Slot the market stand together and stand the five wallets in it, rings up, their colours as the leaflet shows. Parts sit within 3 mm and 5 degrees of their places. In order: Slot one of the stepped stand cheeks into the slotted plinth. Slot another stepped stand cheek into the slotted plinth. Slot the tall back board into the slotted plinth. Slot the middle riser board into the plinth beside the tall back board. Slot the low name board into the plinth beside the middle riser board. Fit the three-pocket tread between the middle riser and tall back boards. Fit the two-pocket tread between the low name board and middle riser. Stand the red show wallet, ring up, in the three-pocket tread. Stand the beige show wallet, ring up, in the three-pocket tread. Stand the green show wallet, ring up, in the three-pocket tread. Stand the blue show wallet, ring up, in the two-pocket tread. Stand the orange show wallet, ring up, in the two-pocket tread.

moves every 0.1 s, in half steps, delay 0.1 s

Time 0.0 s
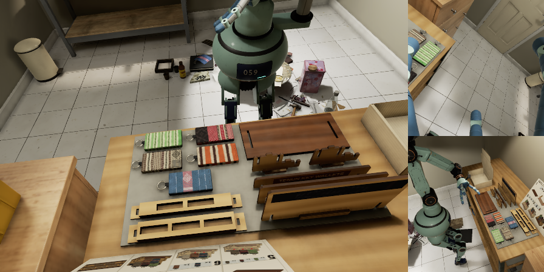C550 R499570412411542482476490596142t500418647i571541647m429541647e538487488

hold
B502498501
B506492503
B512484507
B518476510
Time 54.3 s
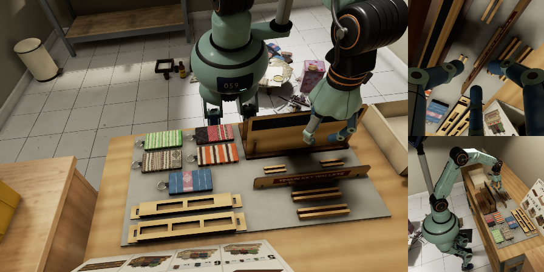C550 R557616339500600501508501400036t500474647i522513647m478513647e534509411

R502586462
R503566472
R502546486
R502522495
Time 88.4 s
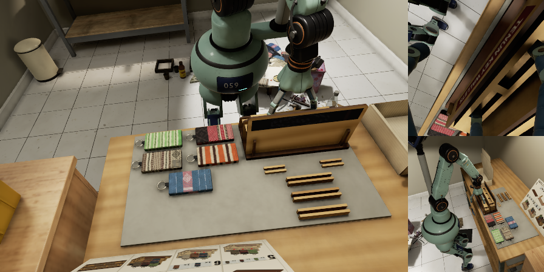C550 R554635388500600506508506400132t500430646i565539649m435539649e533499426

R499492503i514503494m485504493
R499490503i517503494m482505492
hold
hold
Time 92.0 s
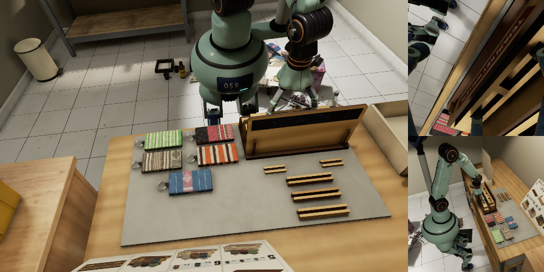C550 R553634389500600506507506400133t500430646i565541647m435540647e532498428

hold
R500504500
hold
R497502499
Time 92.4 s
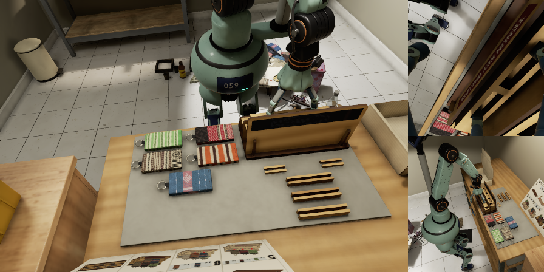C550 R553634389498600506507506400133t500430646i565541647m435540647e532498427

R498502501499500503500
R503500501
R504500500
R504502500
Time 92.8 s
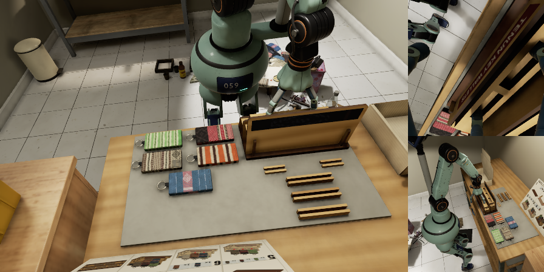C550 R553634389497600505507505400133t500430646i565541647m435540647e533498427

R500504500i505499500m495500500
R497502499i505496501m495498500
R496502500i505494501m495496501
Ri509495499m491497498
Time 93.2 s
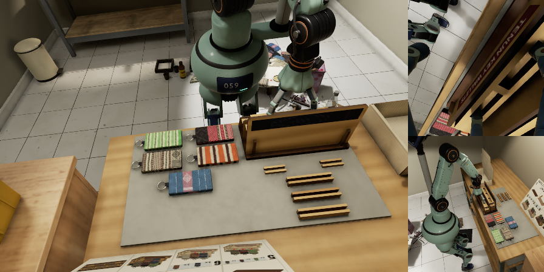C550 R553635389497600505507506400132t500430646i565539648m435539648e533499427

R498506501501500497500i512499496m486500496
R500508500500500496500i515503494m482505492
R500508500
R500506500
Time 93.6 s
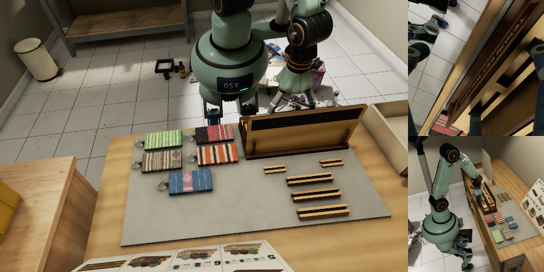C550 R553636388499600505507505400130t500430646i566536649m435536649e533499426

R500504500
hold
Ri507506495m492505496
Ri506507495m488507494
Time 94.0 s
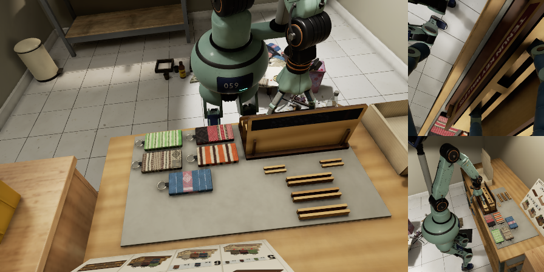C550 R553636388499600505507505400130t500431646i566537649m435537649e533499426

Ri505506495m494503495
Ri506504495m493502495
Ri507501495m492500495
Ri507498495m493498495
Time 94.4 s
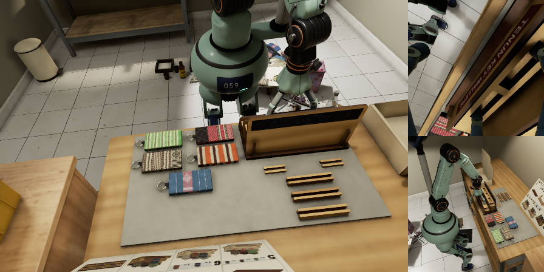C550 R553637389499600505507505400132t500430646i565540646m435540646e533499426

Ri504495497m495495497
Ri500491500m499492499
hold
Ri495500504m505501503
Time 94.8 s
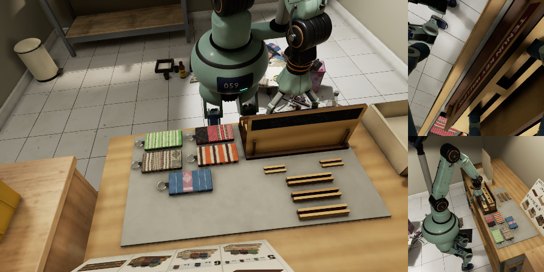C550 R553637388499600505507505400128t500430646i565534644m435534644e533499425

Ri490503505m510503505
R499500503i489506504m512506504
Ri491503503m504501502
Ri494501502m497499499
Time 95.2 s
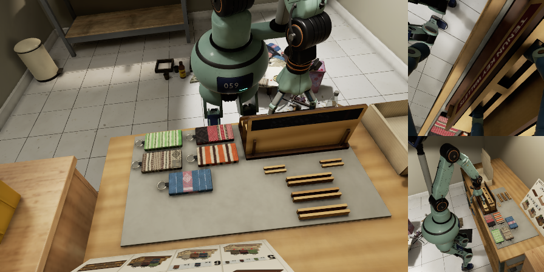C550 R553637389499600505507505400122t500431646i558538648m444538648e533499426

R500502500502500499500i499497500m491496497
Ri503494498m495498498
Ri510493496
R500502500i507500497
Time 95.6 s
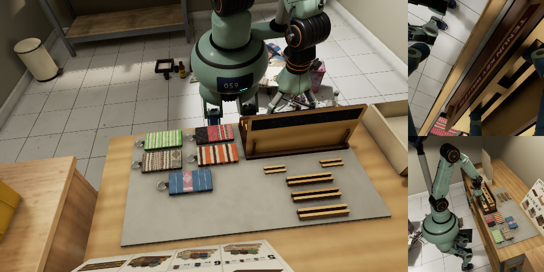C550 R553637389500600506507506400124t500431646i558535647m438535646e533499426

Ri500501500
R499498503t500499500i496502503m500501500
R499494503i495503503
R500490500t500499500
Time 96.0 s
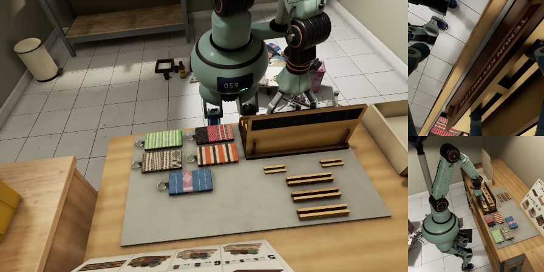C550 R553637389500600506507506400126t500430646i561537647m438536646e533499426

R500486500i497501500
R500484500i496498500
R500488500t500499500i497498500
Ri502498499
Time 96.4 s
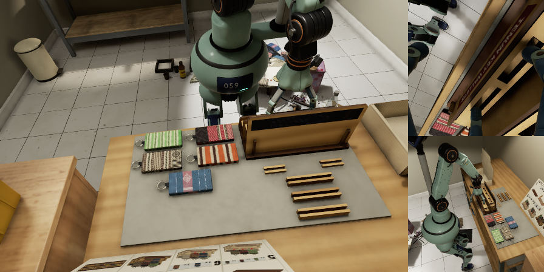C550 R553634389500600506507506400125t500429646i556538648m438536646e532498428

Rt500499500i504499499
Ri505499499
Rt500507500i499497499m506496500
R497490508500498500500t500513500i492494499m512493500
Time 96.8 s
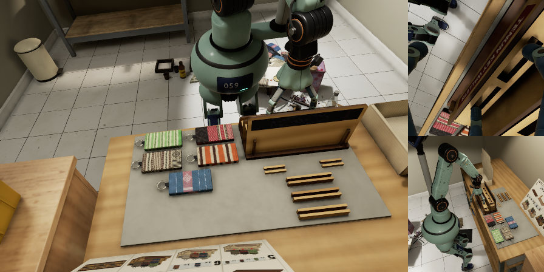C550 R553633389499600506507506400126t500428646i560536647m438536646e532498428

R488480517499492503500t500512500m512493500
R458478519499480503500t500508500i491494500m512493501
R424482517500468504500t500504500i491494500m505497500
R403488505500456509500t500503500i495497500m505497500
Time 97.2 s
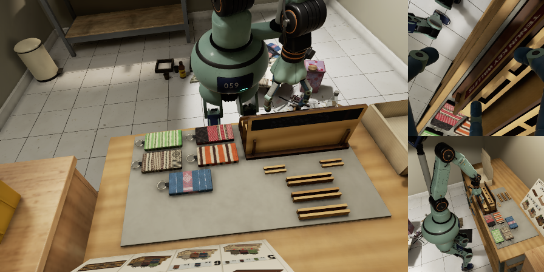C550 R547629392498600505518505402099t500442646i550529647m452528646e529495433

R395494492501446511500t500505500i496498500m503498500
R392500482501440513500t500499500i496498500m505497500
R391504478503434516500t500509500i483490498m517490498
R394506476506432517500t500503500i499499500m501500500
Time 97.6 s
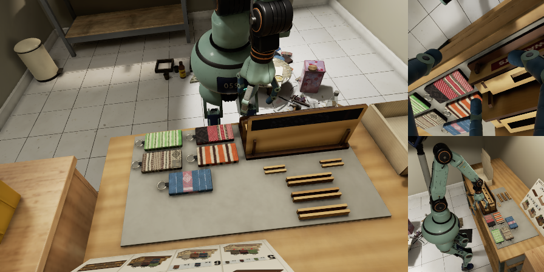C550 R523628390489599503556508418088t500445647i544526647m456525646e522493436

R395508474508432516500t500503500
R391510469510432517500
R393510468510434517500m496502500
R394514467511436519500
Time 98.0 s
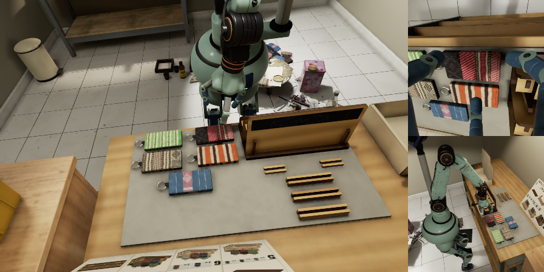C550 R500630384478598501588520457084t500449647i543525647m457525646e518495431

R396516467512442516500
R403520466511450515500
R411522471510460513500
R437522478507474510500
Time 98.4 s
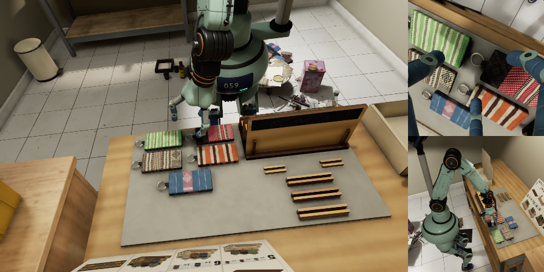C550 R478634377469595498595531498086t500449647i544525647m456526646e511499423

R463520486503486507500
R483512492500492504500
hold
R499500498500500500500
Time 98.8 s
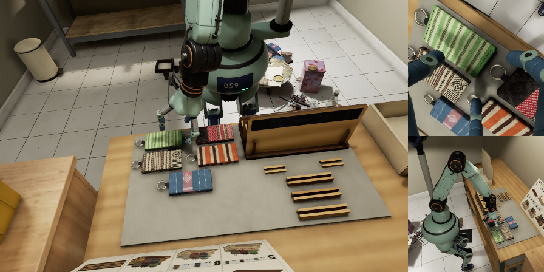C550 R471638374466594497594534508086t500449647i544525647m456526646e507503418

hold
hold
R507508501
R513518505
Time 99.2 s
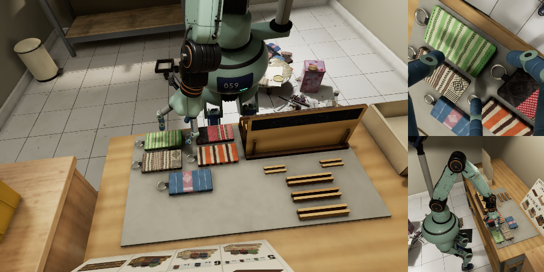C550 R471638374466594497594534508086t500449647i544525647m456526646e507503418

R511528504
R505534502
R502530499
R502524499
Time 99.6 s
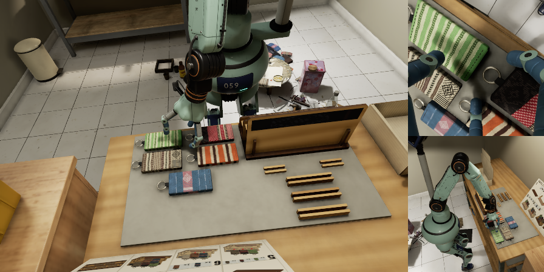C550 R473644375466594497594534508086t500449647i544525647m456526646e507506414

R507514501
R514504502
R519500502
R519500502
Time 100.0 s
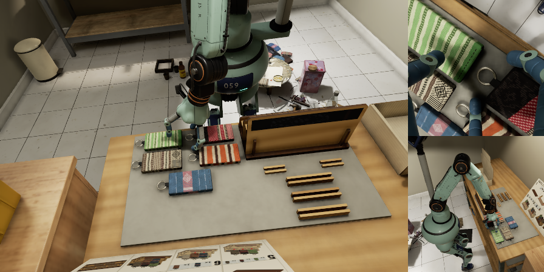C550 R475647375466594497594534508085t500449647i544525647m456525646e507508411

R518502501
R516502501m500502501
R509500500
hold
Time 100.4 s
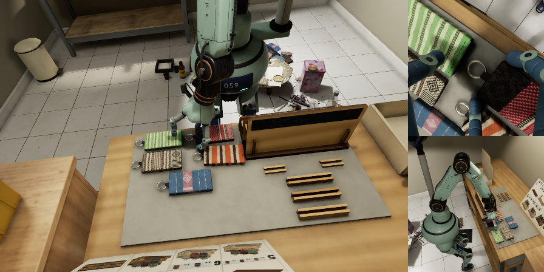C550 R478647375466594497594534508085t500449647i544525647m456524646e509508411

R500502500500500500500m499503500
Rm499503500
Rm499504500
Rt500505500i496498500m504500500
R503502501m505499500
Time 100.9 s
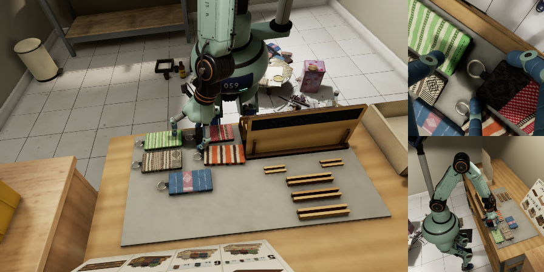C550 R478647375466594497594534508085t500449647i544525647m456524647e509508411

R504504500t500505500i496498500m505498500
R504506500501502502500t500505500i500501500m505498500
R504506500t500501500i499500500m502501500
Rt500503500i494498500m506499500
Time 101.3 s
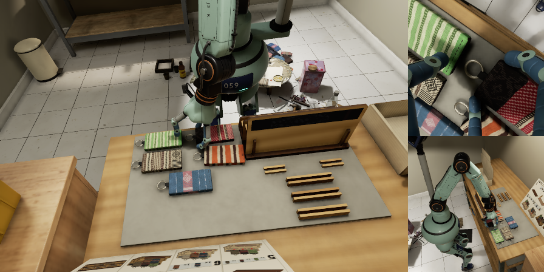C550 R479647375466594497594534507078t500454647i542523647m459521647e509508411

Rt500506499i489495499m510497499
R501500502501500497500t500509499i485493498m513496498
R500494500501500493500t500507499
R499490498502500490500t500497501i495499500m500504501
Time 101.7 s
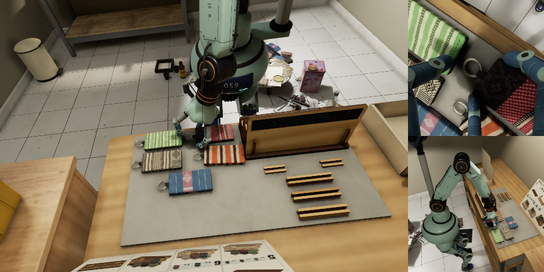C550 R480647376467594497594534507068t500461646i541522647m464518646e509508411

R499488498502500490500t500495501i494501500
R500486500501500488500m500505501
R503486501501500488500i495500500m502503500
R503486501501500488500i495500499
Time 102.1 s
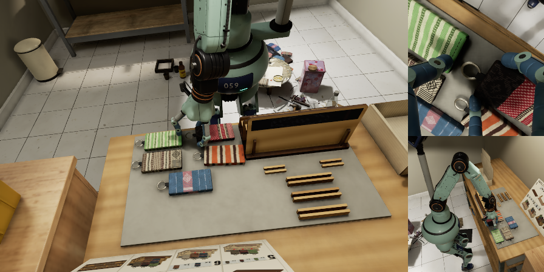C550 R480645375474596498596526507070t500459647i538522647m461521647e508506414

R503484501500500487500i495499499
R503484501500500487500m504500499
R505484502502500486500
R507482501501500484500i495499500m505499499
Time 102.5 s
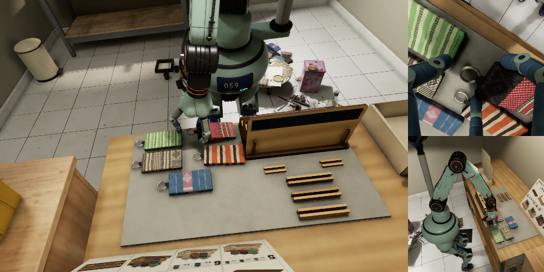C550 R480641376483598499598517507071t500458647i537522647m461523647e506504417

R506480499501500482500m506499499
R512480501501500478500m506498499
R516476501502498475500m506498499
R522472501504498470500i495499499m506498499
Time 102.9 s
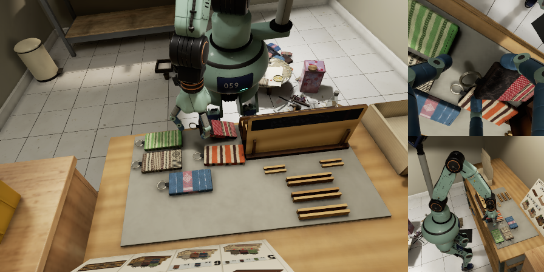C550 R483637376496600500600504507070t500458647i537521647m462523647e505502421

R529472502503500463500m506498499
R538474502502500457500m506498499
R543476502501500455500i495499499m507498499
R546476503502500457500
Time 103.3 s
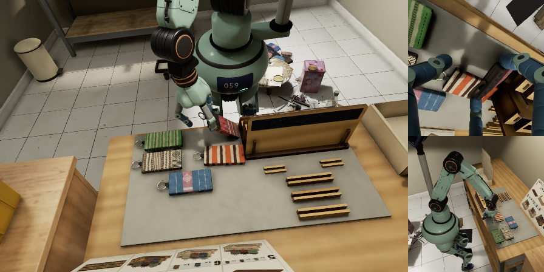C550 R490631376522598501597478507069t500458647i537521647m463521646e502501423

R539474504503500463500m506499500
R510456513504510480500m506499500
R488436521504524500500
R511422537505540511500i495500499
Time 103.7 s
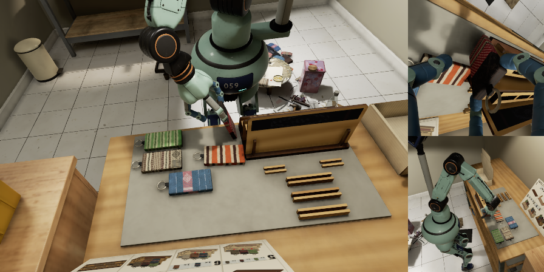C550 R497623377545589502589455503067t500458647i537521647m464521647e500501424

R544420548507552515500
R567432544507558515500m505500499
R575446534504558514500
R571462520501554511500
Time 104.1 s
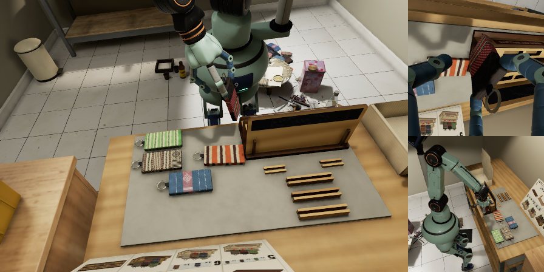C550 R504607386534594490588465468067t500458647i536521646m465520647e514489449

R568470513499550507500m504500500
R562476506499544503500
R555482501497540503500i496500500m504500500
R552486498496538502500
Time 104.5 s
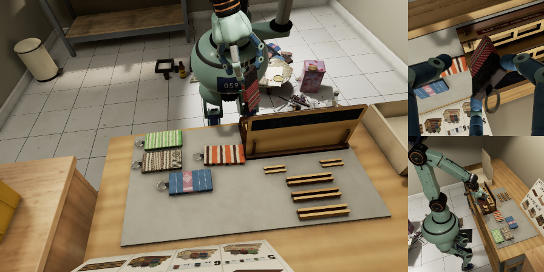C550 R519600389521595479572470437067t500458647i536521646m464521647e521487470

R549488497496536500500m503499499
R544492495496532500500
R543494493496530500500i496499500
R542496491496528500500
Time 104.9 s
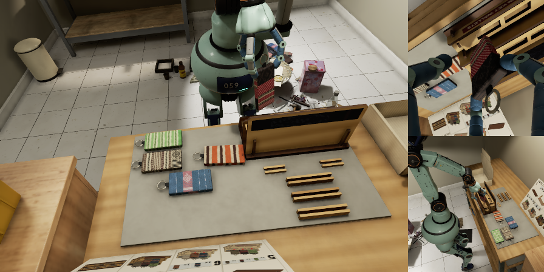C550 R530597388512595471553469421067t500458647i536521647m464521647e517487477

R541496490495526498500
R541498488495526498500
R542498485493526499500
R545500483493526499500
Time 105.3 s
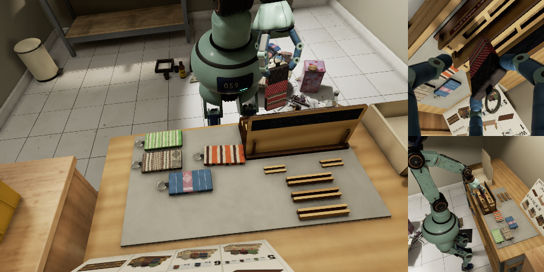C550 R539596385505594466537466413067t500458647i536521647m464521646e513487475

R546502481492526497500m503500499
R549504477492524497500i497499499
R550504475492522497500
R544504475492518497500m503500500
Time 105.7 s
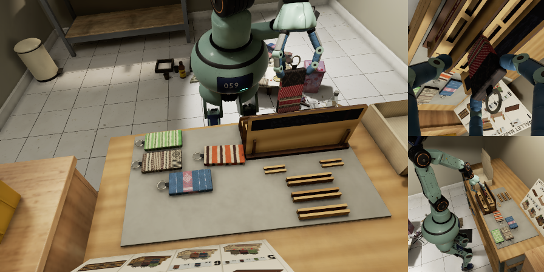C550 R549597381499592460520461410067t500458647i536521647m464521646e514487466

R531504481495514498500
R515502491
R504500498499502498500m503500500
Ri497500500
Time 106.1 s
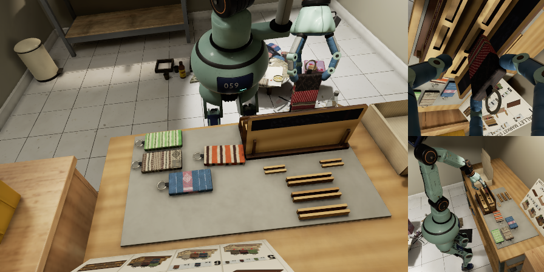C550 R556598377495590457510458410067t500458647i536520646m464521646e517488459

R500500500
hold
R500500500i497500500m503499500
hold
